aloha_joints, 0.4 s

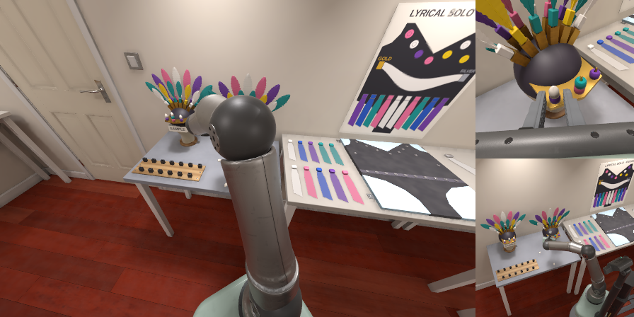R joints -4 18 -4 102 -70 57 108, 602 -168 230, 34 -79 -51, -92 -40 0, 24. Torso joints 330. Base. Head -27 40. Camera 8 111 612, 68 -35 -64, -45 -89 0
[-0.070, 0.318, -0.062, 1.774, -1.221, 0.992, 1.879, 0.22, 0.330, 0.000, 0.000, 0.000, -0.472, 0.697]

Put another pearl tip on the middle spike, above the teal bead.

[-0.076, 0.297, -0.031, 1.685, -1.099, 1.054, 1.765, 0.22, 0.330, 0.000, 0.000, 0.000, -0.472, 0.697]
